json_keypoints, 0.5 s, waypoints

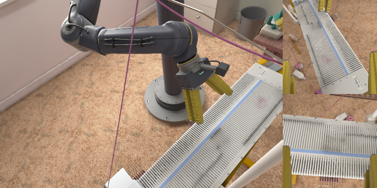R 686 29 920, 47 37 -80, 61 -79 0, 110. L 527 316 1007, 36 -70 -61, -93 -32 -18, 110. Camera 980 -125 1431, -60 -10 -80, 6 99 -16
{"right": {"points": [629.5, -15.1, 1015.7, 646.6, 80.0, 919.5, 726.3, -22.6, 919.9]}, "left": {"points": [483.8, 400.2, 1080.8, 466.6, 294.8, 995.8, 587.6, 336.8, 1018.9]}}

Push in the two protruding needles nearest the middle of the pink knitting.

{"right": {"points": [616.1, -26.1, 1030.3, 632.3, 69.1, 933.8, 712.3, -33.3, 933.8]}, "left": {"points": [483.8, 400.1, 1080.8, 466.7, 294.8, 995.7, 587.6, 336.8, 1018.8]}}
